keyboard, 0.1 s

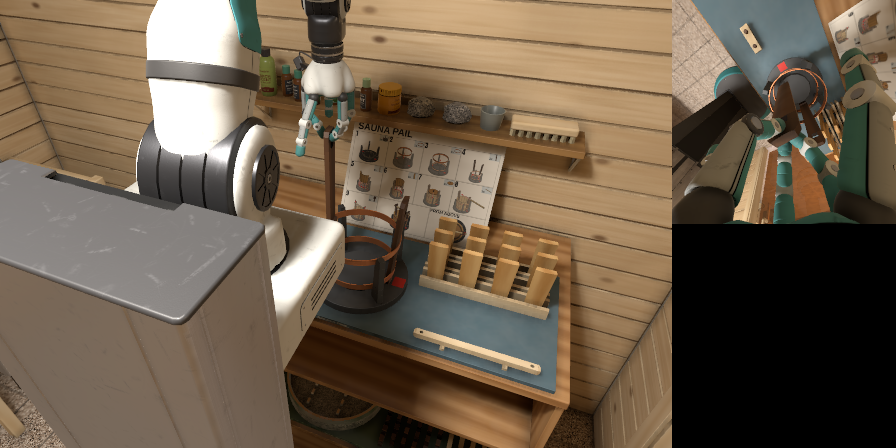R -18 412 849, 0 100 -1, 95 0 -30, 8, tips 0 -11 146, 94 -31 143, 6 11 145, -6 11 145, -89 -29 145. Base. Camera 819, -1 61 79, 100 1 0

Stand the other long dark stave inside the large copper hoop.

> d2 f11 w1 e1 z4 index -2 1 1
